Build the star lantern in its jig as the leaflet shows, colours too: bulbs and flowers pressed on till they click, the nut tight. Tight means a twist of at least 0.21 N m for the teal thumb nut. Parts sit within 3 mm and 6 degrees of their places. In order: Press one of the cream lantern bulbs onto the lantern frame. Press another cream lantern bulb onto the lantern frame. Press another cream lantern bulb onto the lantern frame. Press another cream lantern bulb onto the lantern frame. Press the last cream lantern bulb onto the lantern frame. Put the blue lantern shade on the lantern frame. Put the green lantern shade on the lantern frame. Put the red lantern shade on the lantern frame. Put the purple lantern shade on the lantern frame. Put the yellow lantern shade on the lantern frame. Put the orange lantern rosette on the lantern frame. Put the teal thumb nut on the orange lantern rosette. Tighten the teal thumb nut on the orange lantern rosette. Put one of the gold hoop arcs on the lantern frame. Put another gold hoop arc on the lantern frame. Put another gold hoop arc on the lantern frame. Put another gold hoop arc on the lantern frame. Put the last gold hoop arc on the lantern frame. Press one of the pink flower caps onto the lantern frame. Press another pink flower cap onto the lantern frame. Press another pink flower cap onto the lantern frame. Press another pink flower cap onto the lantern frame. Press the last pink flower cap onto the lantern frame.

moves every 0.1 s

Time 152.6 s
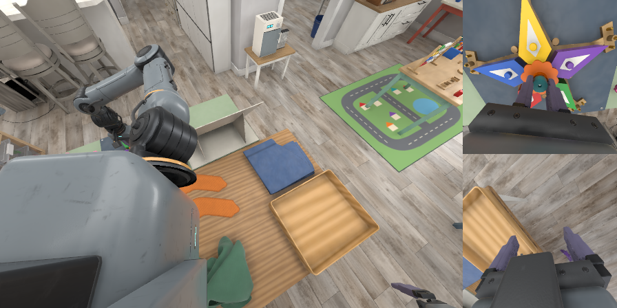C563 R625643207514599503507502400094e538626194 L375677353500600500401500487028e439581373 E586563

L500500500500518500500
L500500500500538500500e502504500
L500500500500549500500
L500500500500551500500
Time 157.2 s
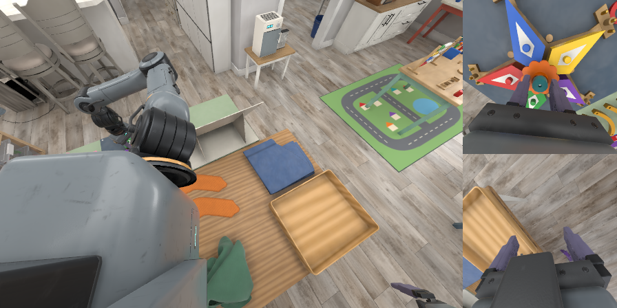C563 R625644207514599503507502400094e538626194 L375678353500600500463500407040e440586373 E586563

L500500500500448500500
L500500500500448500500e500501500
L500500500500449500500
L501500500500448500500
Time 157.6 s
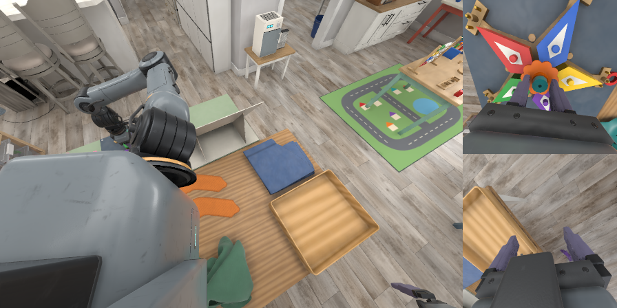C563 R625644207514599503507502400094e538626194 L375678353500600500549500413040e440585373 E586563

L500499500500448500500
L500500500500449500500
L500500500500449500500
L500500500500448500500
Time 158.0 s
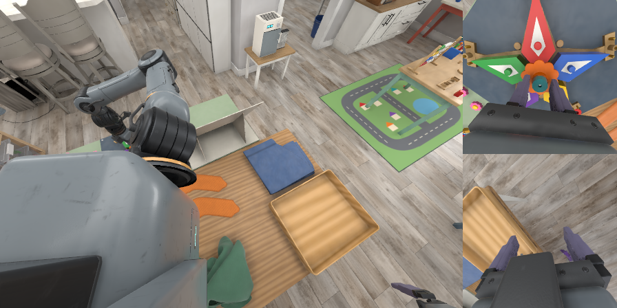C563 R625644207514599503507502400094e538626194 L375677353500600500593500463040e440584373 E586563

L500500500500448500500
L500500500500449500500
L500500500500449500500
L500500500500448500500
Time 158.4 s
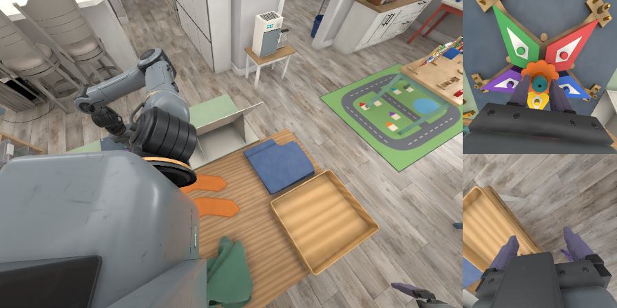C563 R625644207514599503507502400094e538626194 L375678353500600500592500540040e440583373 E586563

L500500500500448500500
L500500500500448500500
L500499500500448500500
L500500500500448500500
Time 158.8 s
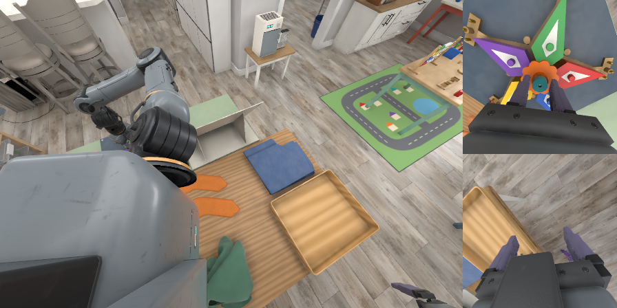C563 R625644207514599503507502400094e538626194 L375677353500600500536500593040e440583373 E586563

L500500500500449500500
L500500500500449500500
L500500500500448500500
L500500500500448500500e501502500
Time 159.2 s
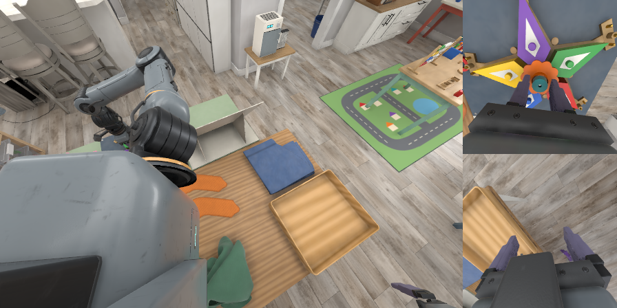C563 R625644207514599503507502400094e538626194 L375677353500600500460500591040e439582373 E586563

L500500500500448500500
L500500500500449500500
L500499500500449500500
L500500500500448500500
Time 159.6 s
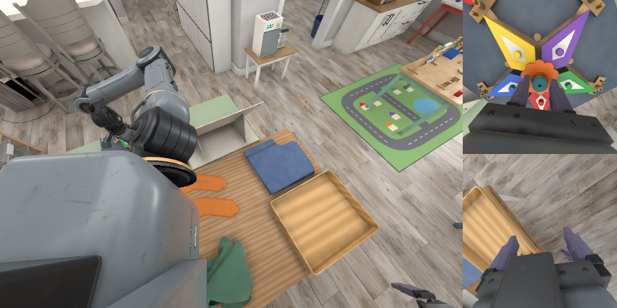C563 R625643207514599503507502400094e538626194 L375677353500600500404500527040e440582373 E586563

L500500500500449500500
L500500500500466500500
L500500500500487500500
hold
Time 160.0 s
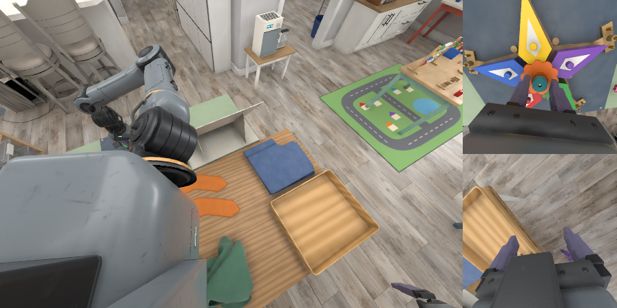C563 R625643207514599503507502400094e538626194 L375677353500600500401500486040e440581373 E586563

L500500500
L500500500500500499460
hold
hold
hold
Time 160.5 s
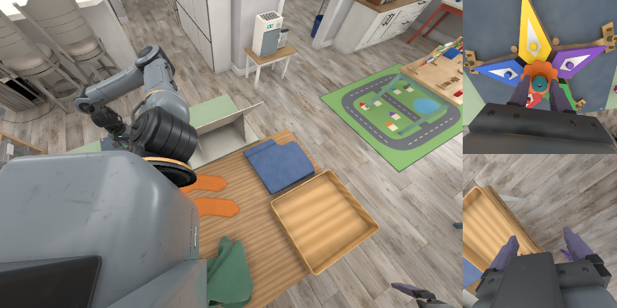C563 R625643207514599503507502400094e538626194 L375677353500600500401500486040e439581373 E586563

hold
hold
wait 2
L500500500500502501500
L500500500500518501500
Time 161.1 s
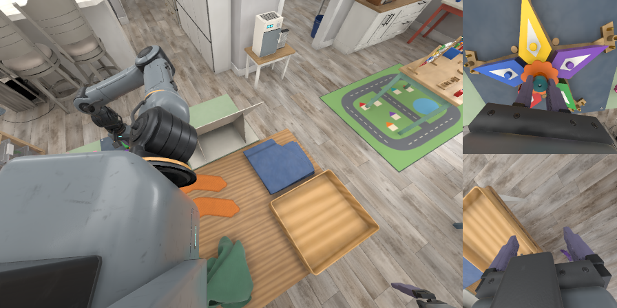C563 R625643207514599503507502400094e538626194 L375677353500600500401500487029e439581373 E586563

L500500500500538500500
L500500500500549500500
L500500500500552500500
L500500500500552500500
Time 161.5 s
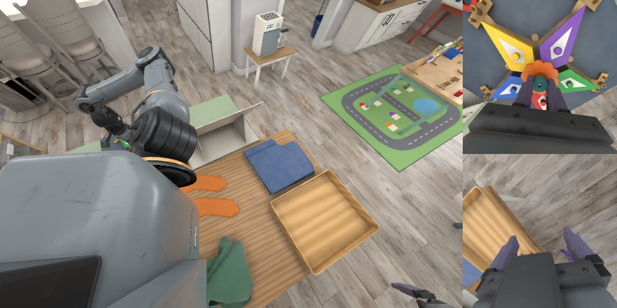C563 R625643207514599503507502400094e538626194 L375677353500600500414500552029e439582373 E586563

L500500500500552500500
L500500500500552500500
L500500500500551500500
L500500500500551500500
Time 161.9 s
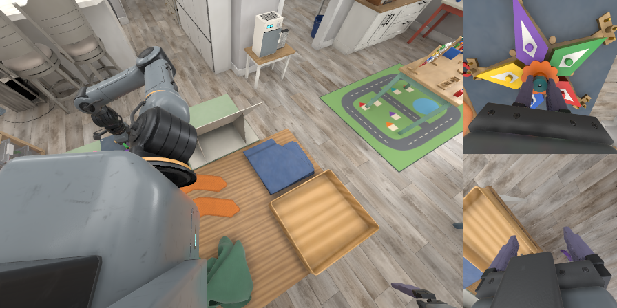C563 R625643207514599503507502400094e538626194 L375677353500600500476500597029e440582373 E586563

L500500500500552500500
L500500500500552500500
L500500500500552500500
L500500500500552500500
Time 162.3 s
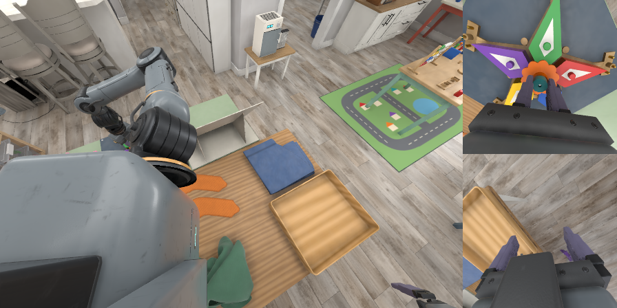C563 R625643207514599503507502400094e538626194 L375677353500600500552500585029e440582373 E586563

L500500500500552500500
L500500500500551500500e500506499
L500500500500552500500
L500501500500552500500
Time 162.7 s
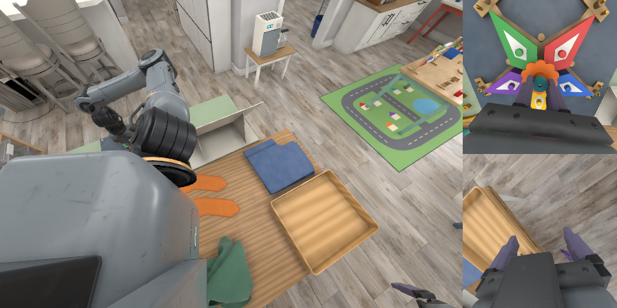C563 R625643207514599503507502400094e538626194 L375677353500600500597500523029e440584373 E586563

L500501500500552500500
L500501500500552500500
L500501500500552500500
L500501500500551500500
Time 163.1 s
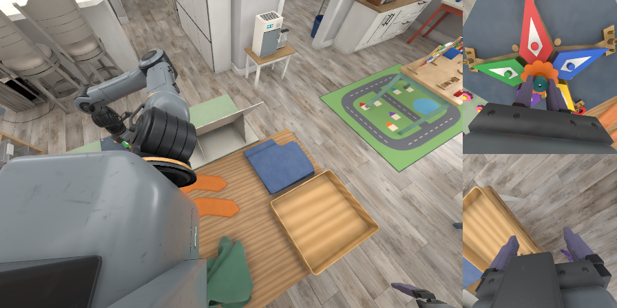C563 R625644207514599503507502400094e538626194 L375677353500600500585500447029e440584373 E586563

L500501500500552500500
L500501500500552500500
L500501500500552500500
L500501500500552500500
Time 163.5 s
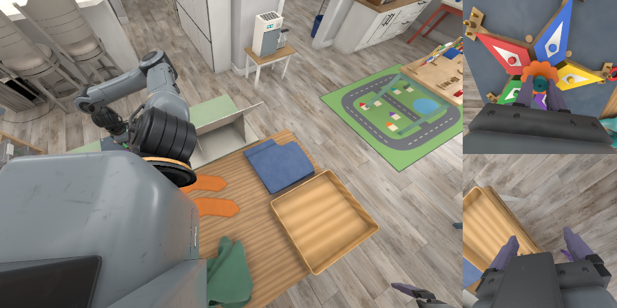C563 R625644207514599503507502400094e538626194 L375677353500600500532500405029e440585373 E586563

L500501500500552500500
L500501500500551500500
L500501500500551500500
L500501500500552500500
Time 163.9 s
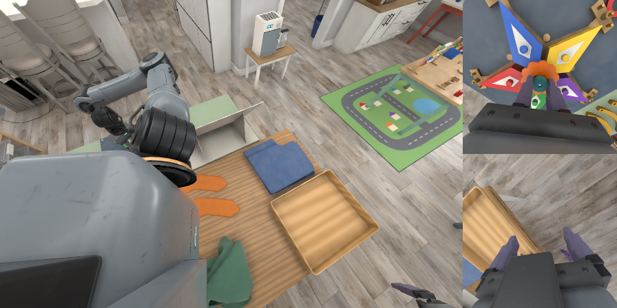C563 R625644207514599503507502400094e538626194 L375678353500600500448500415029e440586373 E586563

L500501500500551500500
L500501500500534500500
L500501500500513500500
hold
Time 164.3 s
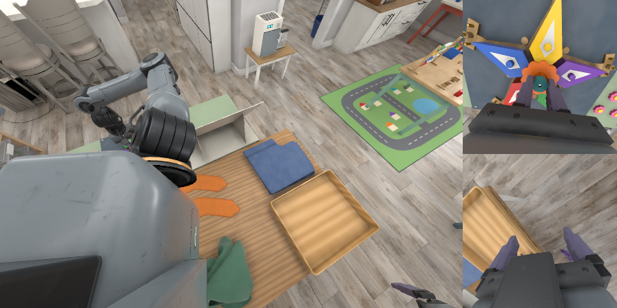C563 R625644207514599503507502400094e538626194 L375678353500600500413500451029e441586373 E586563

hold
L500501500500500500511
hold
hold
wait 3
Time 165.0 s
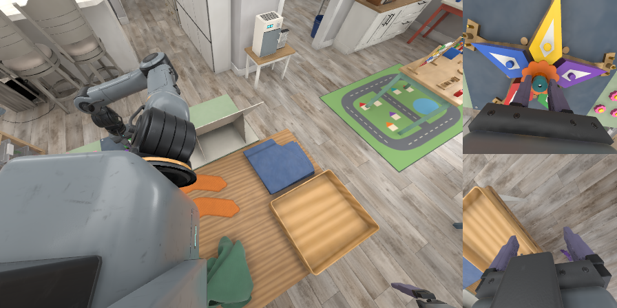C563 R625644207514599503507502400094e538626194 L375678353500600500413500452039e441586373 E586563

hold
hold
L499499500500491501500
L499499500500471501500
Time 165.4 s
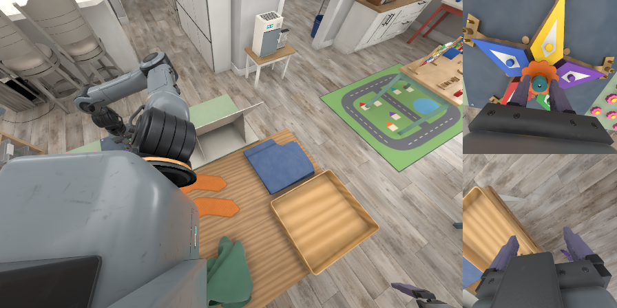C563 R625643207514599503507502400094e538626194 L375678353500600500419500442040e441586373 E586563

L500500500500454500500e501502500
L500500500500448499500
L500501500500447500500
L500500500500447500500
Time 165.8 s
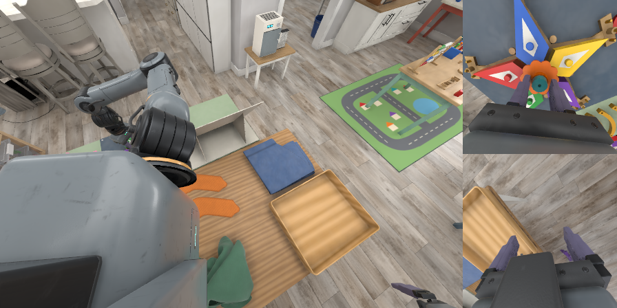C563 R625643207514599503507502400094e538626194 L375678353500600500484500401040e441586373 E586563

L501500500500447500500
L500500500500447500500
L500500500500447500500
L500500500500447500500
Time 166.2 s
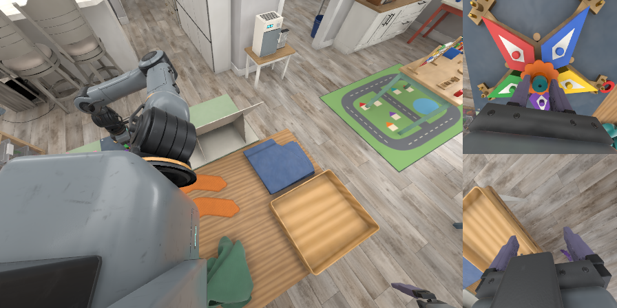C563 R625643207514599503507502400094e538626194 L375678353500600500560500420040e440585373 E586563

L500500500500447500500
L500500500500447500500
L500500500500447500500
L500500500500447500500
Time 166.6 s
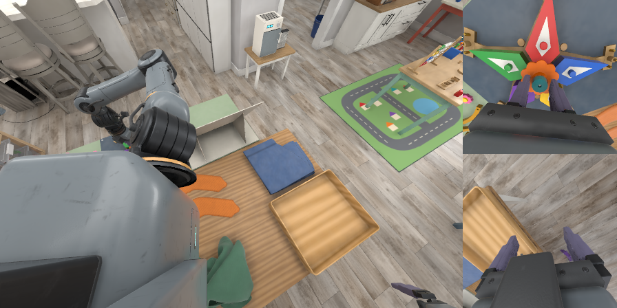C563 R625643207514599503507502400094e538626194 L375678353501600500599499488040e440584373 E586563

L499500500500447501500
L500500501500447501500
L500500500500447500500
L500500500500447500500
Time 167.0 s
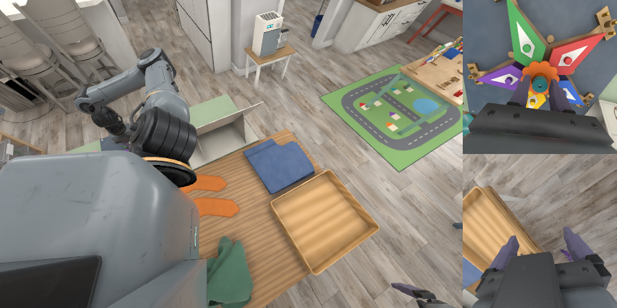C563 R625643207514599503507502400094e538626194 L375678353500600500577500563040e440583373 E586563

L500500500500447500500
L501499500500447500500
L500500500500447500500
L500500500500447500500
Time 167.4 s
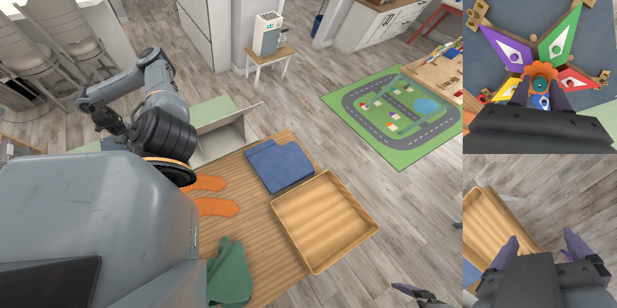C563 R625643207514599503507502400094e538626194 L375678353500600500508500600040e440582373 E586563

L500500500500447500500
L500500500500447500500
L500500500500447500500
L499500500500447500500
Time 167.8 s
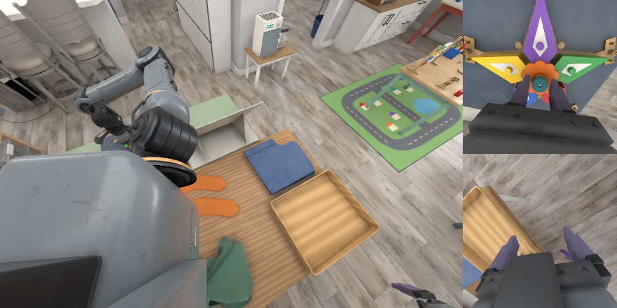C563 R625643207514599503507502400094e538626194 L375677353500600500433500575040e439582373 E586563

L500500500500447500500e501502500
L500500500500447500500
L501500500500455500500
L500500500500476500500
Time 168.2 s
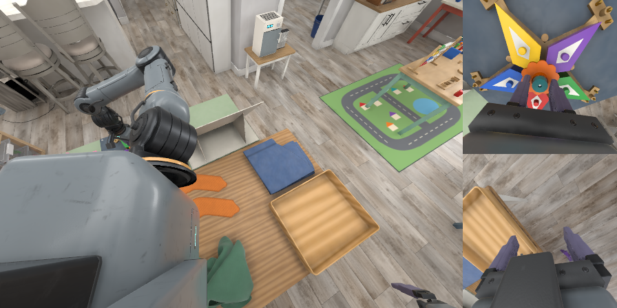C563 R625643207514599503507502400094e538626194 L375677353500600500401500514040e439582373 E586563

L500500500500493500500
hold
hold
L500500500500500500460
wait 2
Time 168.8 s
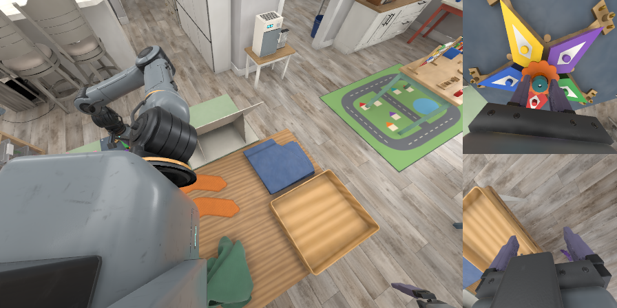C563 R625643207514599503507502400094e538626194 L375678353500600500401500512032e439582373 E586563

hold
hold
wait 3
L500500500500509500500
L500500500500530500500
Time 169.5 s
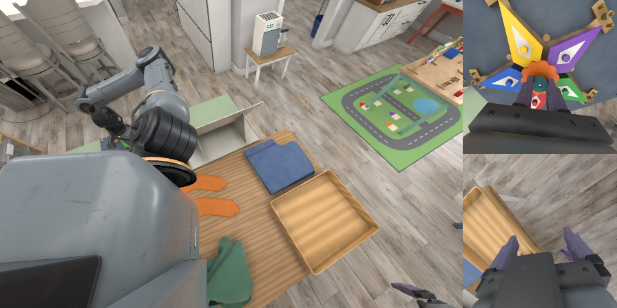C563 R625643207514599503507502400094e538626194 L375678353500600500401500517028e439582373 E586563

L500500500500546500500
L500500500500552500500
L500500500500553500500
L500500500500554500500
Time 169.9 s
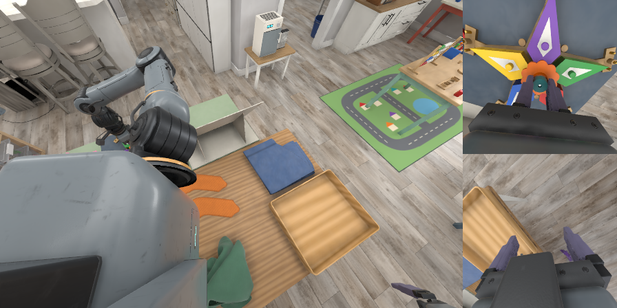C563 R625643207514599503507502400094e538626194 L375678353500600500439500580028e439582373 E586563

L500500500500554500500
L500500500500553500500
L500500500500553500500
L500500500500554500500
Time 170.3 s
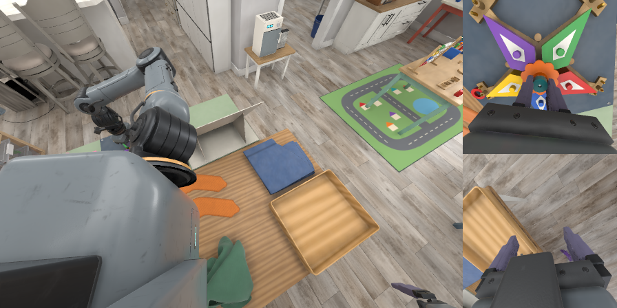C563 R625643207514599503507502400094e538626194 L375678353500600500506500600028e440583373 E586563

L500500500500554500500
L500500500500553500500
L500500500500553500500
L500500500500553500500
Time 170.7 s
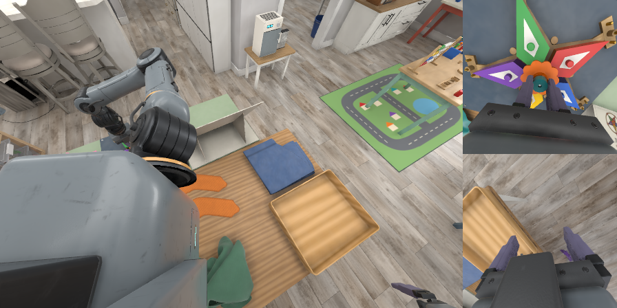C563 R625643207514599503507502400094e538626194 L375678353500600500583500556028e440583373 E586563

L500500500500550500500
L500500500500541500500
L499500500500533500500e501505499
L499500500500530500500
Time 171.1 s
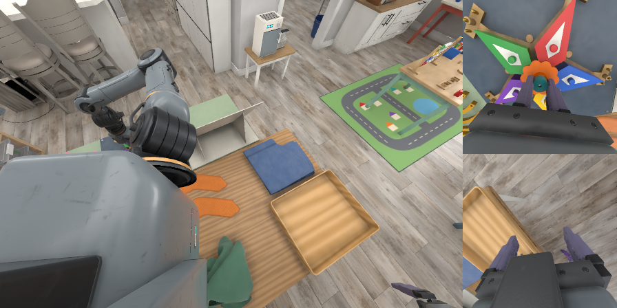C563 R625643207514599503507502400094e538626194 L375678353500600500600500498028e440584373 E586563

L499500500500530500500
L499500500500530500500
L499500500500530500500
L499500500500530500500
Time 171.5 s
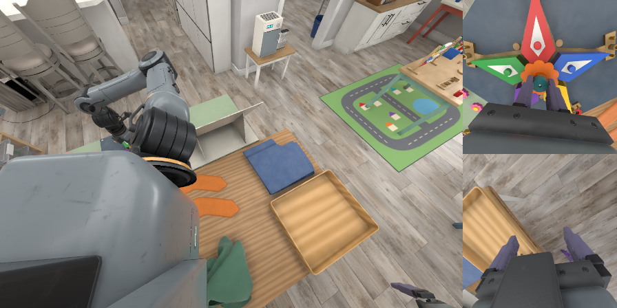C563 R625644207514599503507502400094e538626194 L375678353500600500590500457028e440585373 E586563

L500500500500531500500
L500500500500531500500
L500500500500531500500
L500500500500530500500
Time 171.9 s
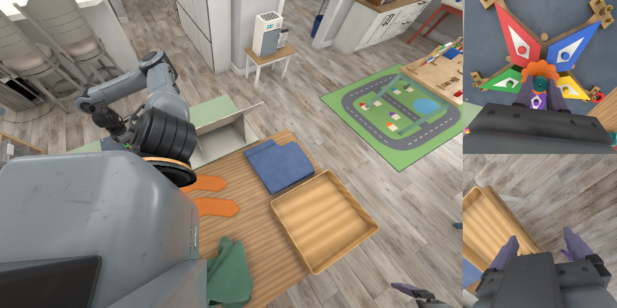C563 R625644207514599503507502400094e538626194 L375678353500600500567500426029e440585373 E586563

L500500500500525500500
L500500500500514500500
hold
hold
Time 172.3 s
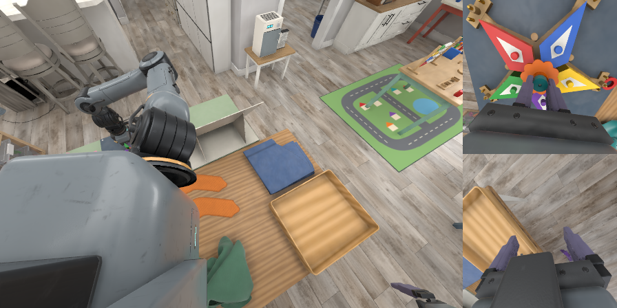C563 R625644207514599503507502400094e538626194 L375678353500600500546500411028e441585373 E586563

L500500500500503500510
hold
hold
hold
hold
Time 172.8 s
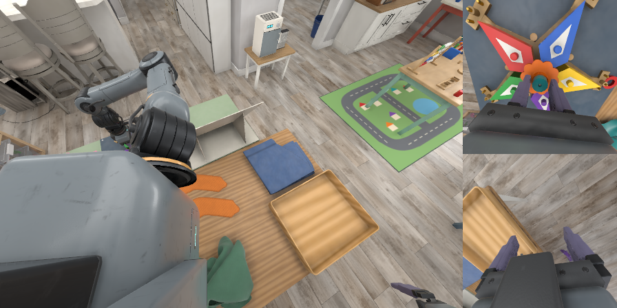C563 R625644207514599503507502400094e538626194 L375678353500600500544500410038e440585373 E586563

L500497500500501500492
L501492500
L504482502
L508473504500502500500
